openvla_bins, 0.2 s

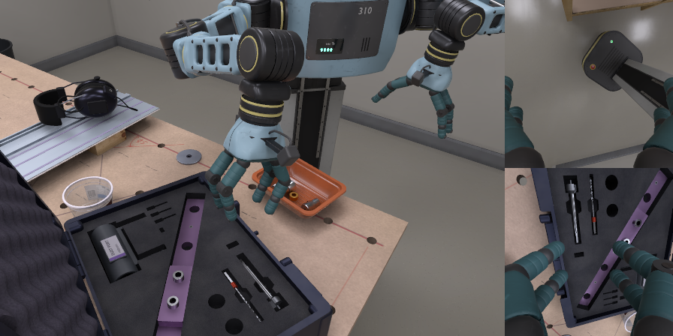R -11 53 620, -15 90 40, -85 9 -52, 50, tips 19 -33 131, 19 33 131, -19 33 131, -19 -33 131. L 353 -117 918, -18 76 62, -72 -53 45, 112, tips 19 82 121, 19 -82 121, -19 -82 121, -19 82 121. Camera 606, 2 -80 -60

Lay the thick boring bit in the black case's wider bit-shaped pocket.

115 103 133 132 130 125 115 128 128 128 128 128 128 128 128 128 128 128 128 128 128 128 128 128 128 255 128 128 128 128 128 128 128 128 128 128 128 128
